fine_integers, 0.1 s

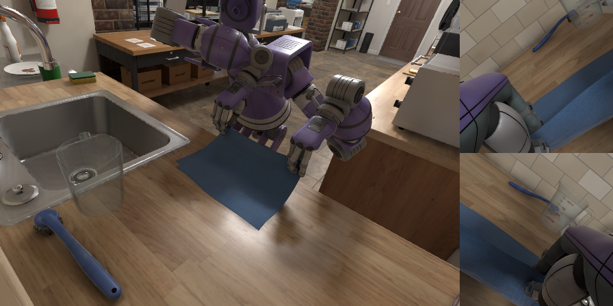R 360 183 84, 14 -1 -99, 99 -5 14, 0, tips 20 47 121, 21 61 127, 6 54 125, -12 49 122. L 371 419 85, 13 0 -99, -99 5 -13, 0, tips 15 -33 124, 21 -48 125, 8 -49 124, -13 -49 123. Camera 912 606 472, -67 -48 -56, -64 76 11
35974,18333,8395,22017,20846,1383,0,2021,4706,12090,2106,6107,12660,571,5391,12501,-1242,4941,12181,37129,41903,8457,-20962,22095,-1439,45,1532,-3297,12449,2144,-4806,12475,771,-4877,12439,-1290,-4919,12302

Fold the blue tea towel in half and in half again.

36002,18294,8459,22029,20850,1362,0,1949,7146,10700,1988,3511,11472,502,4357,11929,-1242,4934,12182,37118,41913,8597,-20974,22100,-1445,0,1966,-7206,10522,1846,-2841,11439,530,-3943,11891,-1229,-4657,12184
